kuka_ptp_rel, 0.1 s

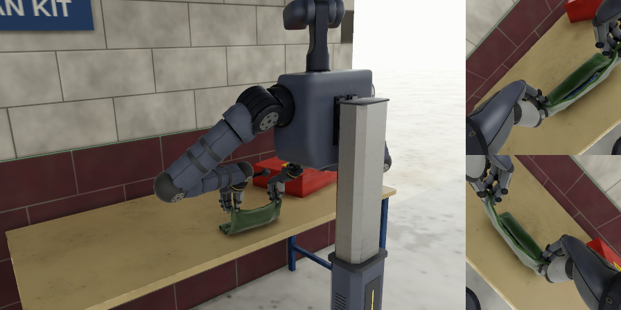R joints -2 35 -52 129 -11 -73 51, 341 -96 114, 6 1 -100, 98 20 6, 0, tips 16 43 123, 22 56 125, 3 51 126, -13 48 121, -28 50 110. L joints 33 45 -85 129 -3 -74 77, 363 99 123, 6 -1 -100, -97 24 -6, 0, tips 17 -45 123, 24 -56 126, 4 -54 124, -12 -50 122, -28 -51 109. Torso joints 871. Base. Camera -714 912 697, 77 -58 -25, -61 -79 -4

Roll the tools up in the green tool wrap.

R: PTP_REL {A1 1.46, A2 -0.70, A3 0.37, A4 -0.63, A5 2.29, A6 -1.65, A7 -1.08}
L: PTP_REL {A1 1.14, A2 -0.44, A3 0.70, A4 -0.81, A5 3.32, A6 -0.14, A7 -1.17}
L: GRIP(0.3)
